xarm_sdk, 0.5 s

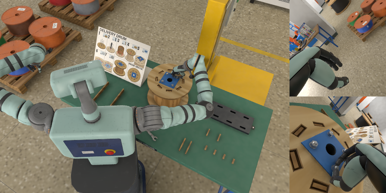R 434 -421 196, 0 0 -100, 44 90 0, 4, tips 12 27 90, 15 49 93, 5 38 53. L 398 377 348, 0 0 -100, -41 -91 0, 27, tips 13 -20 104, 18 -59 105, 3 -59 105. Base. Camera -466 -208 1289, 57 -1 -82, -3 -100 -1
right.set_servo_cartesian([434.3, -420.9, 195.7, -179.8, 0.1, 153.8])
right.set_gripper_position(39)
right.move_thumb(12.0, 27.4, 90.3)
right.move_index(15.2, 49.1, 93.0)
right.move_middle(5.0, 38.2, 52.5)
left.set_servo_cartesian([397.8, 376.6, 348.2, -180.0, -0.2, -24.1])
left.set_gripper_position(280)
left.move_thumb(12.6, -20.0, 104.0)
left.move_index(17.8, -58.9, 105.1)
left.move_middle(3.3, -59.3, 105.1)
base.move(0.0, 0.0, 0.0)

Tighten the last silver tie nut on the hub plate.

right.set_servo_cartesian([435.8, -421.4, 193.6, -179.9, -0.1, 172.8])
right.set_gripper_position(77)
right.move_thumb(12.4, 24.3, 89.9)
right.move_index(15.0, 51.4, 92.9)
right.move_middle(5.1, 38.2, 52.4)
left.set_servo_cartesian([398.2, 375.9, 348.3, -180.0, -0.2, -24.1])
left.move_thumb(12.7, -19.9, 104.0)
left.move_middle(3.4, -58.8, 105.1)
base.move(0.0, -0.1, 0.0)
